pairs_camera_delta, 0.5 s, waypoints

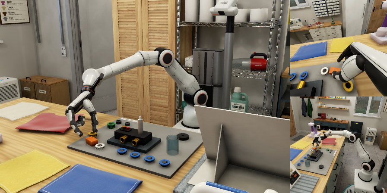R -254 148 1286, 40 87 -29, -81 18 -56, 27, tips 22 32 177, 22 100 178, 9 62 105, -14 57 94, -30 55 85. Base. Camera 578, -2 -96 -29

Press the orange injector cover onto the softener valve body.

position x=+16 y=+36 z=+3 rotation rx=+0.0 ry=-4.1 rz=-1.2 grip=-1 thumb thumb_x=+0 thumb_y=+1 thumb_z=+0 index index_x=+0 index_y=-1 index_z=+0 middle middle_x=+0 middle_y=+0 middle_z=+0 ring ring_x=+0 ring_y=+0 ring_z=-1 little little_x=+0 little_y=+0 little_z=+0 | base forward=+0 left=+0 turn_left=+0.0
